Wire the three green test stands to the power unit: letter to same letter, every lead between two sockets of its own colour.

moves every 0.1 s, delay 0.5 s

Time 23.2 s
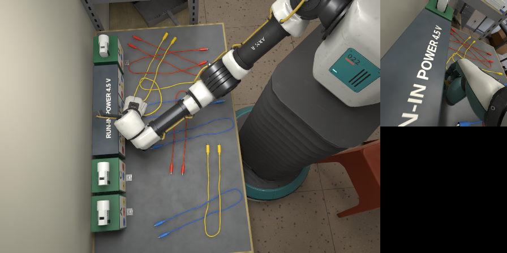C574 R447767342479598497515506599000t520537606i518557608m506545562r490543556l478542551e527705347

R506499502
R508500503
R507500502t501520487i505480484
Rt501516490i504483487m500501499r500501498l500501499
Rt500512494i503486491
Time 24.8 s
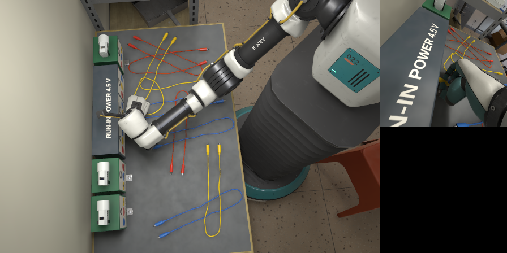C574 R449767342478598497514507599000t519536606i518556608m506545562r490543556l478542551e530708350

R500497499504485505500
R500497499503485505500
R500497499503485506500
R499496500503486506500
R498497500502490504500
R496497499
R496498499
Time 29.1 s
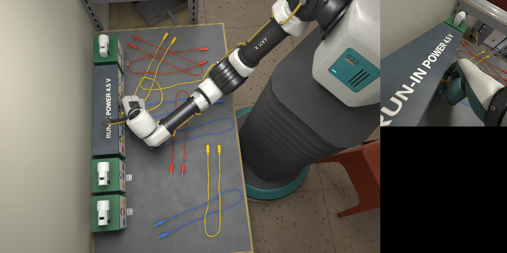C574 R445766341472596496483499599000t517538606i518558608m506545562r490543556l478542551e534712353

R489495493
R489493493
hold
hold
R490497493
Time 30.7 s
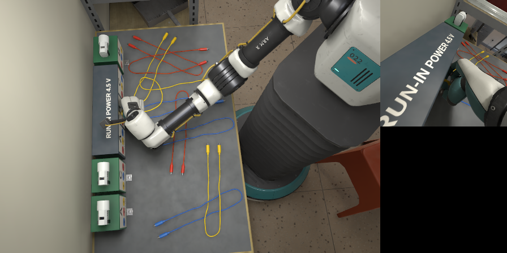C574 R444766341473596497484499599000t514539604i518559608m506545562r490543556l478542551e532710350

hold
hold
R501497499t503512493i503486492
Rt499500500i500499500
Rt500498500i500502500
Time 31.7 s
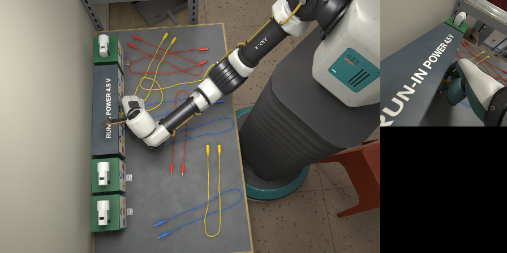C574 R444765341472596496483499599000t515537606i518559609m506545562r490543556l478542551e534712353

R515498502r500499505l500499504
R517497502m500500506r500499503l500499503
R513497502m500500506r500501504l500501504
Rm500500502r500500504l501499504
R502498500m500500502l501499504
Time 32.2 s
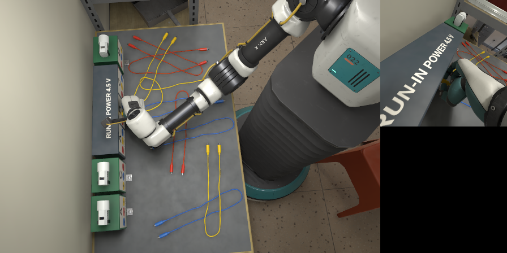C574 R444765341472596496483499599003t515535605i518562608m506545563r490543556l478542551e535712353

Ri500499500m500500502r500500502
hold
R502497500t500497500i499502500r500499501
R505490500m500500501r500499501
R509481501t500498500i500502500
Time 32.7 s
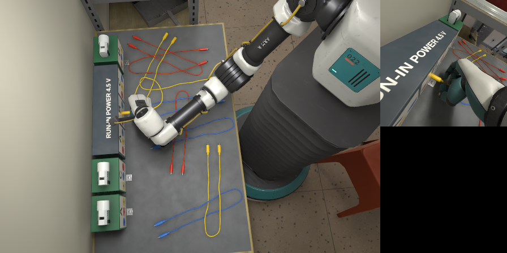C574 R450765342472596496483499599005t517533606i518562608m506544572r490541564l478539558e539715356

R514474507500502500500
R516472517500504501500
R510477534500509503500
R502484548500513504500
R497491557500515504500
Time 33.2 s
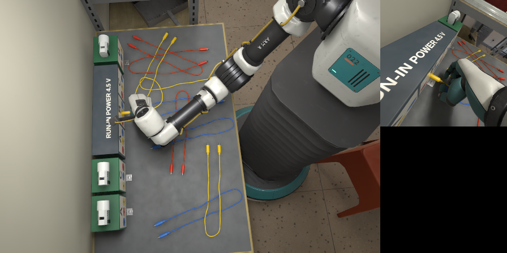C574 R451763342472596496483500599008t517530606i518563608m506543574r490540566l479539560e540716357

R496495559500516504500
R496497558500516505500
R495497557500516505500
R495498557501516505500
R496500557501516504500
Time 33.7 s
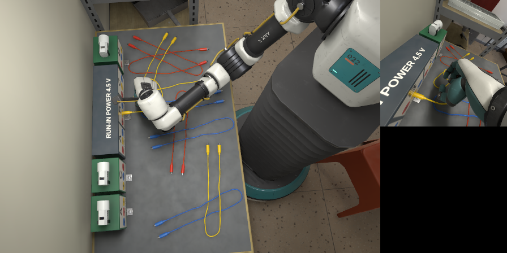C574 R455753360467594500499500600008t517530606i518564608m506543574r490540566l479539560e541717373

R496507557502516504500
R495514554502514504500
R496522546502512504500
R497525538501511503500
R499523529501509502500
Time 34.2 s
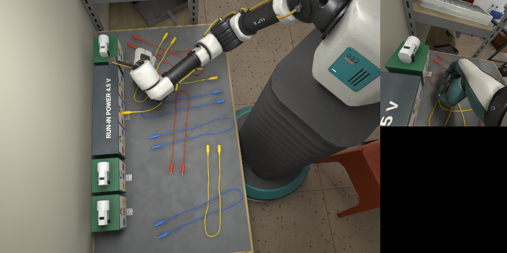C574 R452753390461591511527500596008t517530606i518564608m506543574r490540566l479539560e536710395

R499517521501506502500
R500509511
hold
R501498499
hold
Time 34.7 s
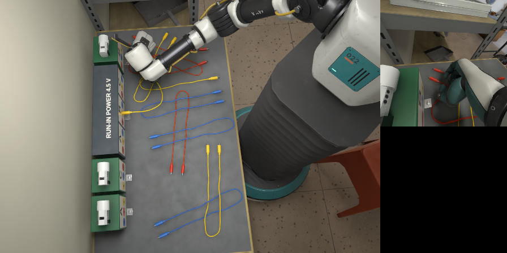C574 R450763413459589521546500589008t517530606i518564608m506543574r490540566l479539560e534706401

hold
hold
hold
R500498498
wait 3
R497503502500501500500
R492508505
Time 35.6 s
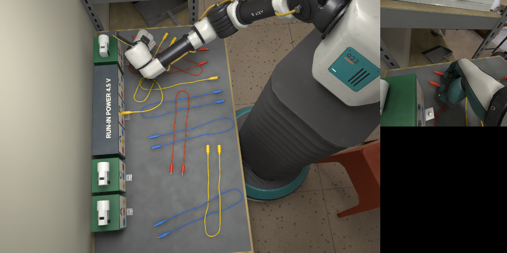C574 R450766415459588523548500588008t517530606i518564608m506543574r490540566l479539560e534706400

R489513507500501500500
R489515506500501500500
R493515504
R497512502
R500509501
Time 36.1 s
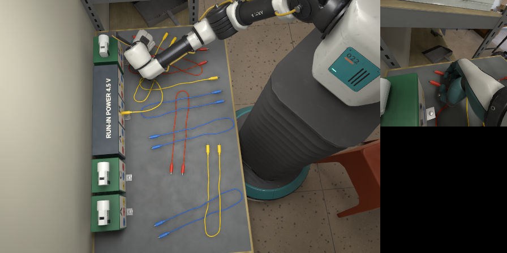C574 R448768416459588523549500587008t517530606i518564608m506543574r490540566l479539560e532706398

R501505500
R501502499
hold
hold
Rt500504501i500495500
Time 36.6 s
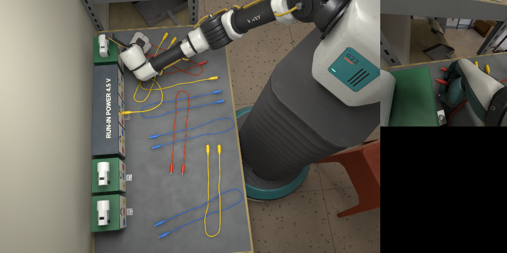C574 R445775418460589523550500587008t517530606i518564608m506543574r490540566l479539560e528706389

hold
Rt500504500i500495500
Ri501495500
Ri501495500
Rt500502498i501496498
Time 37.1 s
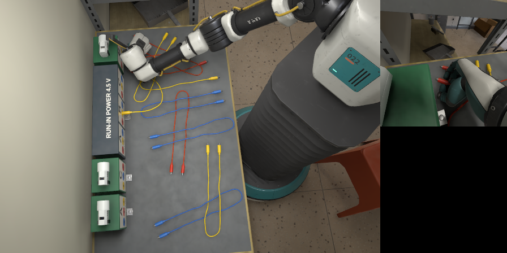C574 R445775418459588523549500587007t517531606i518563608m506543574r490540566l479539560e527706388

Rt501512493i502489493m500500497r500500498l500501498
Rt502521486i504481486r500500497l501500497
R502498500t503525484i505478484m500500497r500500497l501500497
R504490500m500500497r500500497l501500497
R506481499i505477483m500500497r500500497
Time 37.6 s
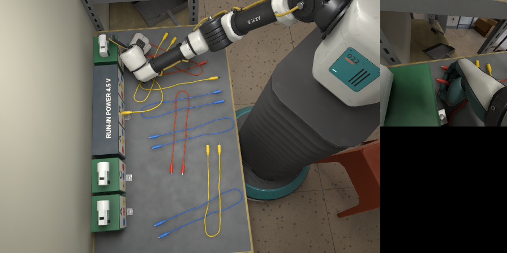C574 R445776418459588523549500587001t518534606i519557608m506543574r490540566l479539560e527706388

R507473495500497500500t503522485i505478484m500500497r500500497l500500498
R508471488499492499500t502518488i504481487m500500497r500500497l500500498
R507475478499486497500t501516491i503484490m500500497l500501498
R505482471499482496500t502518488i504482487m500500497r500501497l500501498
R504487467499480495500t502521486i504480485m500500497l500501498
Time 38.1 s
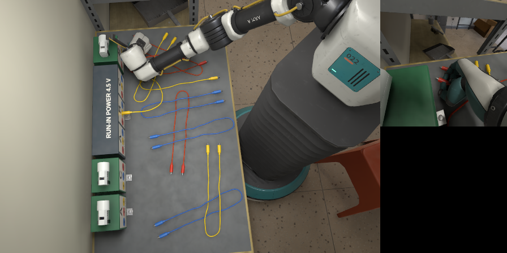C574 R445773418459588523550500587000t518536605i519556607m507544569r490540561l479539555e529706392

R503489467499480495500t502517489i503483488m500500497
R502490467499480496500t502513493i503487492r499501498l500501498
R501493470499481496500t501511494i502488493m500501498
R498500474499484497500m500502499r500502499l500501499
R496507480500488497500r500502500
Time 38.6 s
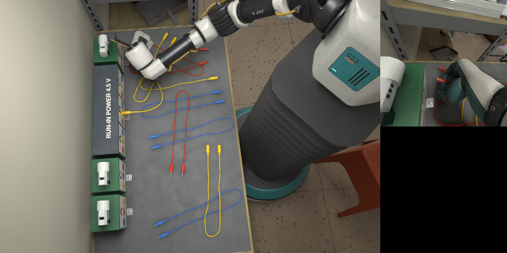C574 R448763407460591512528500596000t518536606i519556608m507544564r490541557l479540552e536706403

R495512489
R495511495500498500500
R497507499
hold
hold
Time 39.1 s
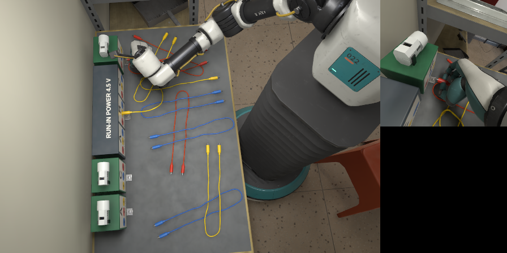C574 R448761394464593500500500600000t518536606i520556608m507545562r490542555l478542550e538708403

hold
R501499500
hold
hold
hold
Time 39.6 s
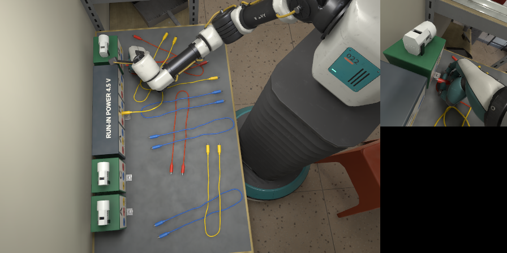C574 R446765392464593499497500600000t518536606i520556608m507546562r490543556l478542550e538710398

hold
hold
hold
hold
hold
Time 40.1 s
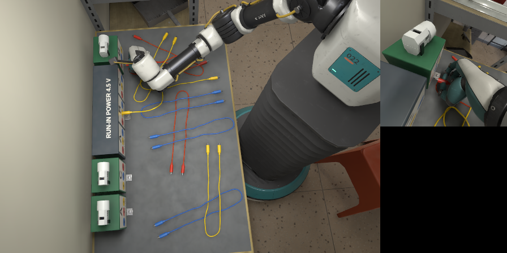C574 R446766392464593499497500600000t518536606i520556608m507546562r490543556l478542550e538710398

hold
R498498499500502498500
R495498499500504497500
R494498499500504498500
R495499499500502499500t503512493i501489493m500500501l500500501
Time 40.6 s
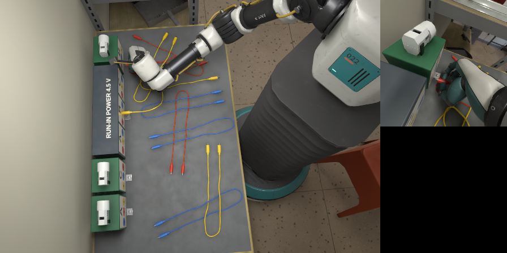C574 R446766392464593499497500600000t518536606i520556608m507546562r490543556l478542550e538710398

R495498499
R496498498
R496498498t502513492i501488492
R495498498t503516491i502485491
R496497498t503518489i502483489
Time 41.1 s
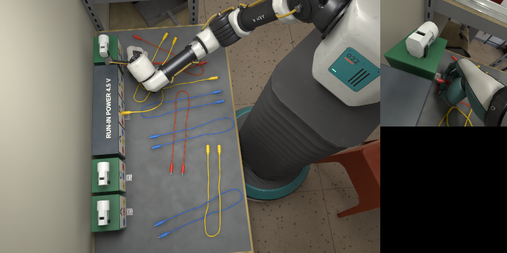C574 R444766392467594500501500600000t518536606i520556608m507546562r490543556l478542550e536710395

Rt504520487i503481487
Rt505523485i505479485
Rt505525483i506478483
hold
Rt505524482
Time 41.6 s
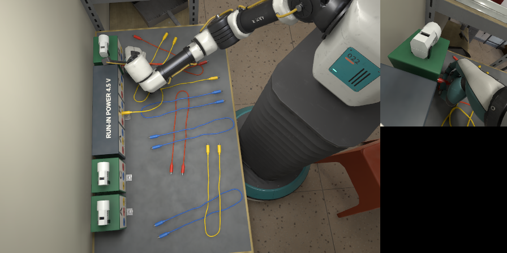C574 R442766392467594500501500600000t517536606i519556608m507546563r490543556l478542551e534709392

hold
hold
hold
hold
R496497499
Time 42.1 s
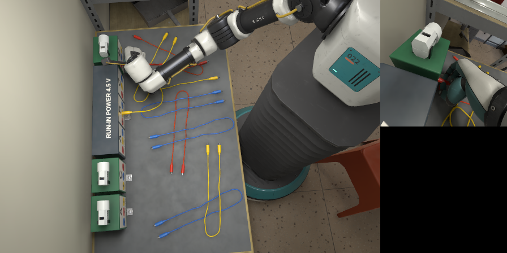C574 R442766392467594500501500600000t518536606i519556608m507546563r490543556l478542551e534709392

R493497499
R491497498
R490496497
R491496496
R490496495
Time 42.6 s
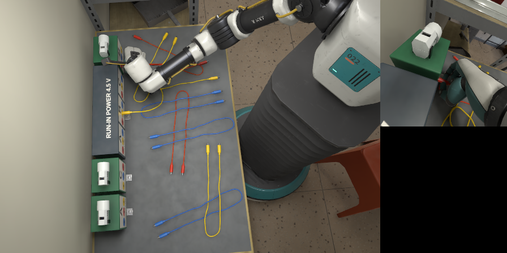C574 R442766392467594500501500600000t518537606i518557608m507546563r490543556l478542551e534709392

R488496494
R487496493t505523484i506476482
R487496493
R489496494
R496496497
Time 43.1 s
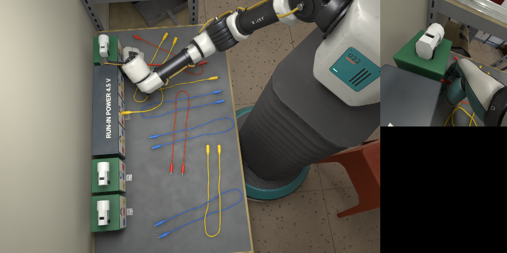C574 R441766391468595501502500600000t517537605i518557608m507546563r490543556l478542551e532709389

R502497500
R503497500
hold
hold
Rt504518489i504481487
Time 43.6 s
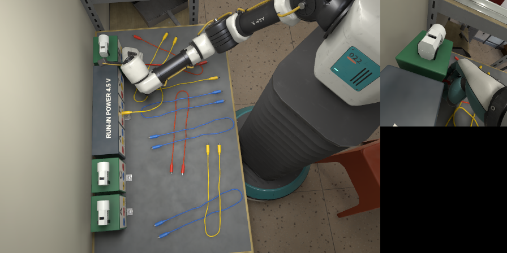C574 R440766391467595501502500600000t514538605i518558608m507546563r490543556l478542551e531709388

Rt501507496i501493496
Rt500499500i500501500
Rt500497500i500503500
Rt500496500i500503499
hold
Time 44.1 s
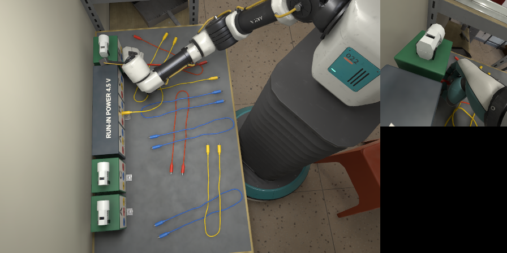C574 R441766392467594500501500600000t516537605i518557608m507546563r490543556l478542551e533709391

R502499500i500501500
R507498501
R512498502
R515497502t501500501m500499505r500498504l501498502
R515497502m500498507r500499503l501497504
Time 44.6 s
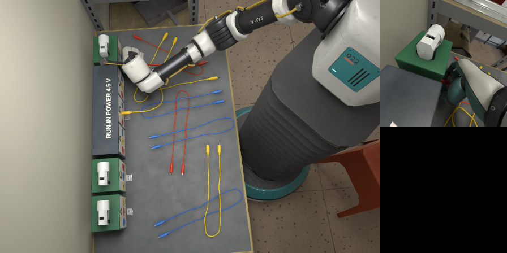C574 R441765391467594500501500600004t515534605i518561608m507546563r490543556l478542551e533709391

R510497501t502500501m500498507r500498506l500499504
Rm500500506r500499504l500499503
Rm500500504r500500504
Rm500500503r500500502l501500502
Rr500500502l501500502
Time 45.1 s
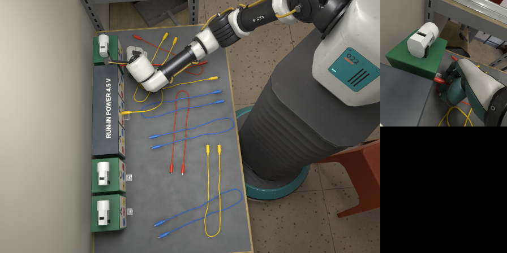C574 R446765392467594500501500600005t516533606i518562608m507544567r490542559l478540553e536710396

R503494499t500497500i499502500r500500502
R507487500r500500502l500500502
R512480505500502501500t500498500r500499501
R516477514500506502500r500499501
R516478525501511503500i500500499
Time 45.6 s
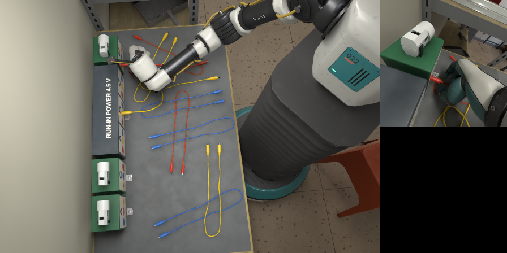C574 R446765392467594500501500600005t517533606i518562608m507543574r490541564l478539557e537710396

R512480536501515504500
R507488542501518505500
R505499544501519506500
R505512541502518505500
R505522536502516504500
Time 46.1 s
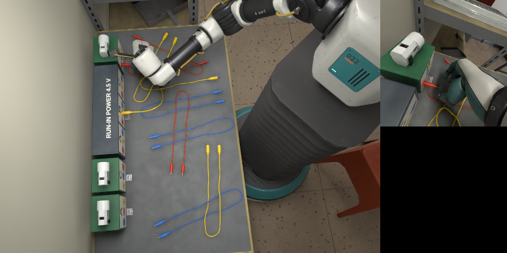C574 R451758396465594502506500600008t517530606i518564608m507543574r490540566l478539559e538707404

R505526528502513504500
R504523522501510503500
R502515513501506502500
R501506506501503501500
hold
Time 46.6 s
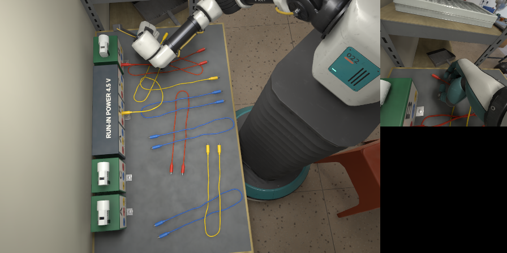C574 R455759419460590517538500592008t517530606i518563607m507543574r490540566l478539559e537698416

hold
hold
R496502502
R491507504
R488512506
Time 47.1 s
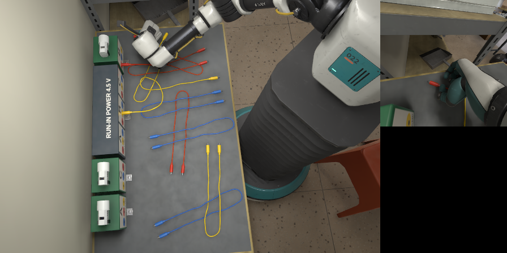C574 R456766426459588522547500588008t517530606i518563607m507543574r490540566l478539559e538701413

R488514505
R492515503
R496512501
R500509500
R500505500
hold
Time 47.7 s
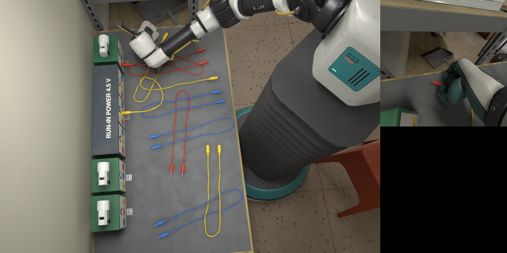C574 R451771428459588522547500588008t517530606i518563607m507543574r490540566l478539559e535704406

R501501500
hold
Rt500499501i500500501
hold
Rt500504501i500496501
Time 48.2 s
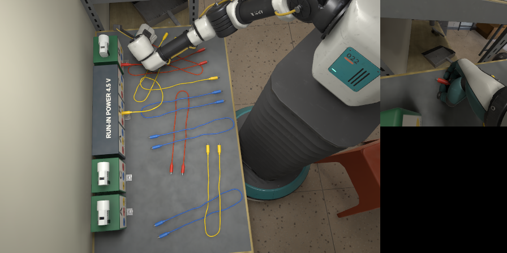C574 R450775428459588522547500588007t518531606i518563607m507543574r490540566l478539559e533705400

hold
Rt500504500i501495500
Ri501495500
Rt499502500i500495500
Rt500502498i500496498r500500499
Rt501513493i502488492m500500497r500500497l501500498
Rt503522485i505481485
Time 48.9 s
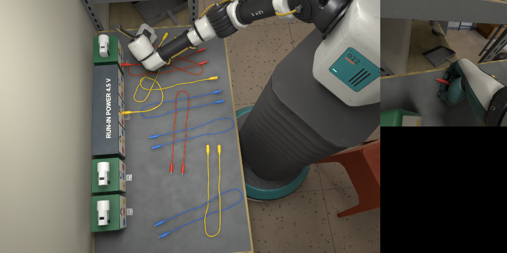C574 R450775429459588522547500588002t518534606i518560608m507543574r490540566l478539559e533705400

R502495499t503523485i505480485m500500497r500500497l501500497
R502486499t503524484i505477484m500500497r500500497
R501474497500499500500t503523485i505478485m500500497r500500497l501500498
R501464492501497499500t502519489i504482488m500500497r500500497l500500498
R501458483503493497500t501515491i503485490m500500497r500500497l500500498
